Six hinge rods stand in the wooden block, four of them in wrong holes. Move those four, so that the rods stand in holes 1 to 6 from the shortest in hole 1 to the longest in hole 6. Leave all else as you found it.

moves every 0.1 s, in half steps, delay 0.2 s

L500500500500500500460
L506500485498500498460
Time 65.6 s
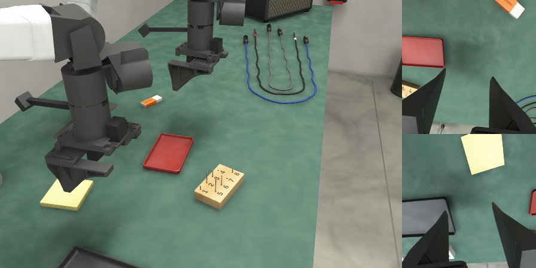C535 R449604363498600498535502594075 L489602447499600500535501594075

L514498460497502493460
L525496429494506489470
L535494404492508485500
L539494389491510482500
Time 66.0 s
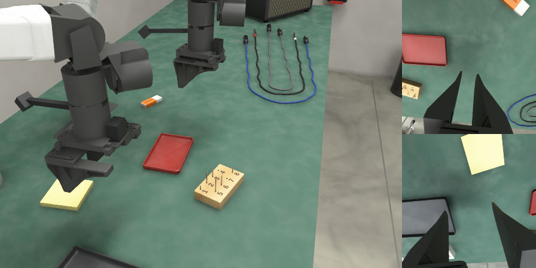C535 R449604363498600498535502594075 L490602442502600498537501593013

L541496381491510480500
L541496377491510480500
L542498373491510480500
L542502373491510480500
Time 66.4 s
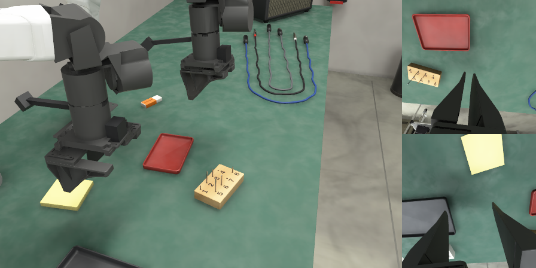C535 R449604363498600498535502594075 L497601422513599492542501591013

L540508373491510480500
L541514375491510480500
L541520375491510480500
L538530386491510482500
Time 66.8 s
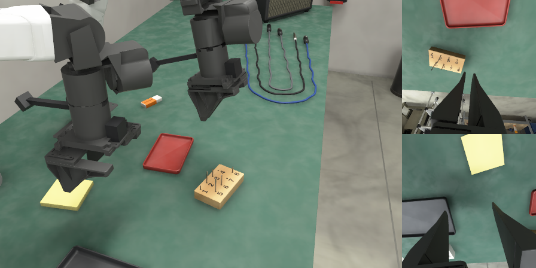C535 R449604363498600498535502594075 L504602401524596486548501588013

L529542405492508485500
L518542434494508487500
L512532459496506489500
L505522481497504491500
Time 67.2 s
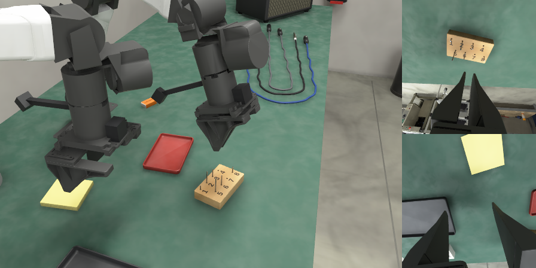C535 R449604363498600498535502594075 L510608384532592480552500585013

hold
hold
hold
L500506500
